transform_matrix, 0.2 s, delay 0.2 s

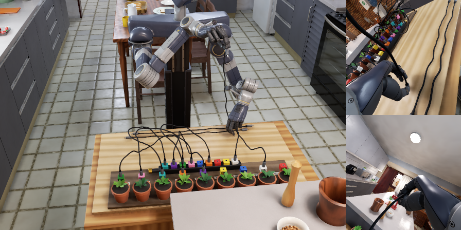R 488 142 539, 70 43 -57, 54 19 82, 0, tips 15 39 125, 24 50 125, 7 56 126, -10 41 59, -22 40 54. L 425 223 61, -3 -3 -100, -77 63 1, 21, tips 15 -29 124, 24 -65 125, 6 -65 125, -10 -40 66, -22 -39 59. Base. Camera 1816 -194 1125, -82 7 -56, 9 100 -2
right matrix: -0.461 0.543 0.702 0.488 0.882 0.195 0.429 0.142 0.096 0.817 -0.569 0.539; gripper: 0.000; thumb: 0.015 0.039 0.125; index: 0.024 0.050 0.125; middle: 0.007 0.056 0.126; ring: -0.010 0.041 0.059; little: -0.022 0.040 0.054
left matrix: -0.634 -0.773 -0.031 0.425 -0.772 0.635 -0.025 0.223 0.039 0.008 -0.999 0.061; gripper: 0.021; thumb: 0.015 -0.029 0.124; index: 0.024 -0.065 0.125; middle: 0.006 -0.065 0.125; ring: -0.010 -0.040 0.066; little: -0.022 -0.039 0.059
base: 0.000 0.000 0.000

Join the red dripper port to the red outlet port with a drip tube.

right thumb: 0.015 0.045 0.123; index: 0.023 0.049 0.125; middle: 0.006 0.052 0.124; ring: -0.011 0.042 0.060; little: -0.021 0.040 0.054
left matrix: -0.634 -0.773 -0.032 0.421 -0.772 0.634 -0.030 0.218 0.044 0.005 -0.999 0.060; gripper: 0.022; thumb: 0.015 -0.028 0.124; middle: 0.006 -0.066 0.125; little: -0.021 -0.039 0.060
